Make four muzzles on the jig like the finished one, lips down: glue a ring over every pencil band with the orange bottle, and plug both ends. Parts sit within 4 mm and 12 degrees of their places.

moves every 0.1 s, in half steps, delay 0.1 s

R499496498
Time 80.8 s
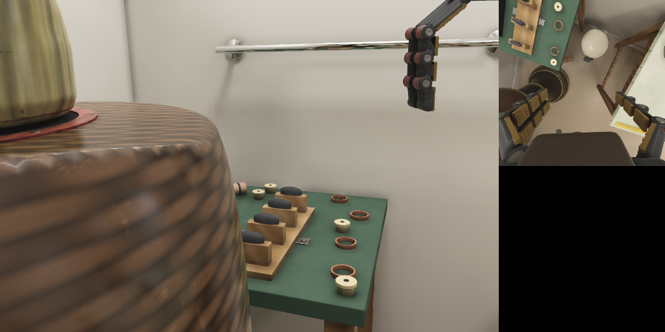C515 R564517372499600500600501502132e500371340

hold
hold
R496496498e497506499
Re494510497
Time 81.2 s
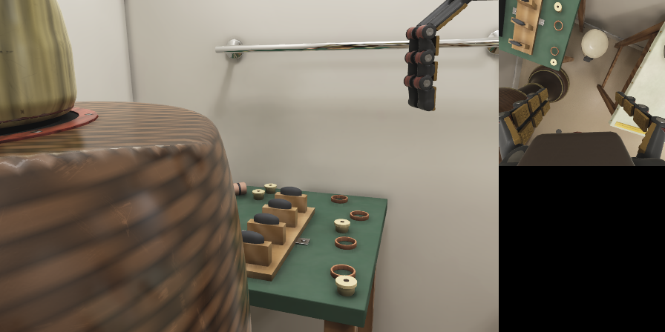C515 R564517372499600500600501502132e500371340

Re491514496
Re490516494
Re488518495
Re487520494
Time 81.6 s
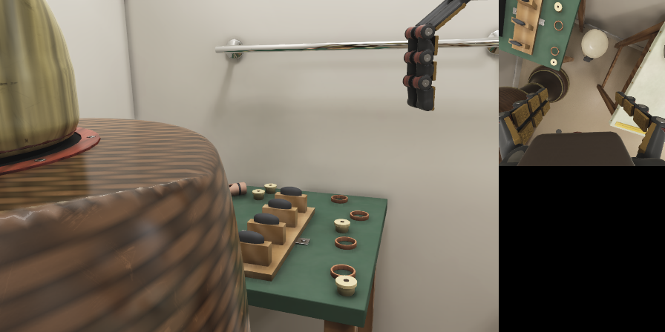C515 R564517372500600500600500502132e498373339

R499494498e484522493
Re484526493
Re484526493
Re484526493
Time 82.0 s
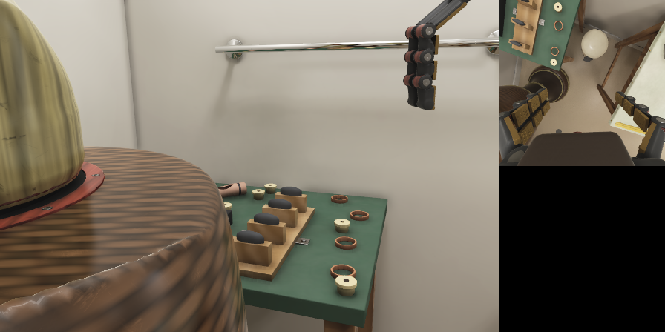C515 R564517372499600500600501502132e494377337

Re484526493
Re487526494
Re487524494
Re487524494
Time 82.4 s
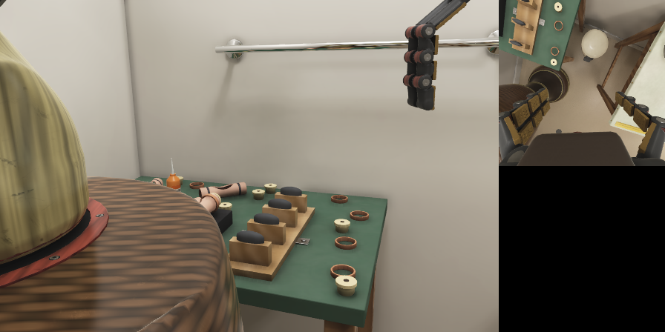C515 R564517372499600500600501502132e490382335

Re487526494
Re488526495
Re488526495
R498496497e487526494
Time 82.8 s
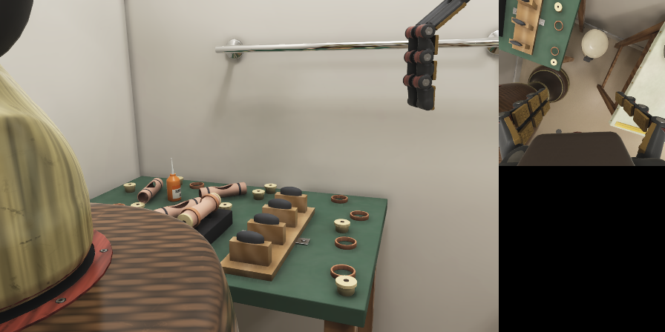C515 R564517372499600500600501502132e487387334

Re488526495
Re488526495
Re491526496
Re491526496
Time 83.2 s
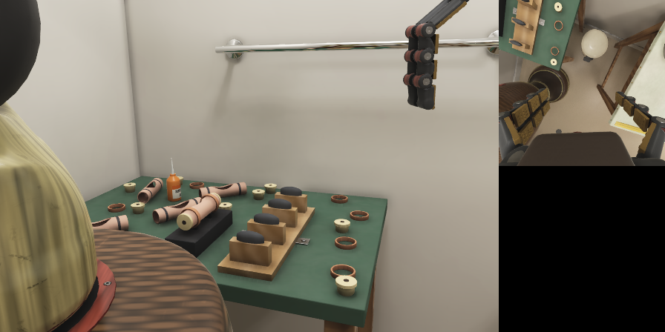C515 R564517371500600500600500502132e484392332

Re491526496
Re491526496
Re491526496
Re492526498
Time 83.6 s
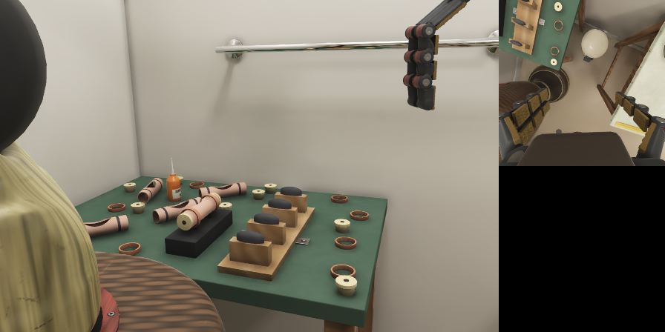C515 R564517371499600500600501502132e481397331

Re492526498
Re494526497
R497500499e494524497
Re497518499
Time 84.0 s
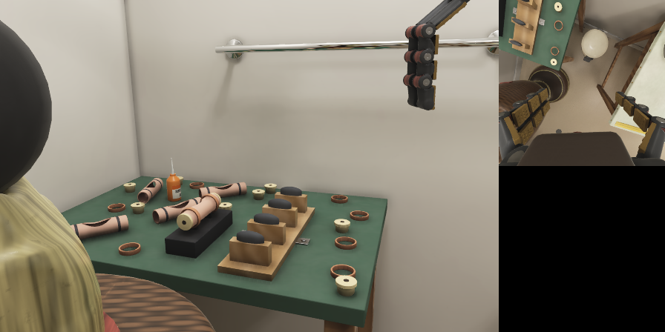C515 R564517371499600500600501502132e479403330

Re500510500
hold
hold
R497498499500500500460
R488502507500502500460
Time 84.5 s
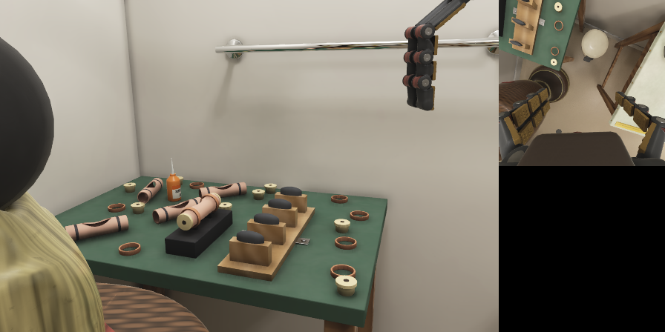C515 R564517372499600500600501502132e478405330

R476506519497506499460
R454516541495510499500
R435524559493514500500
R415534577491520501460
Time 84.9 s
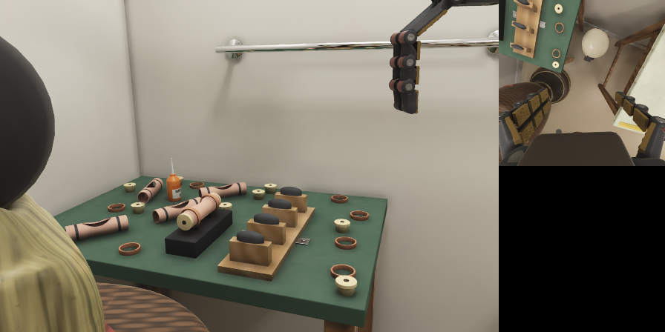C515 R559519376500600498600500498129e477405331

R407538587490522503460
R403540592490524503460
R401542593490524503460
R400540591490524503460
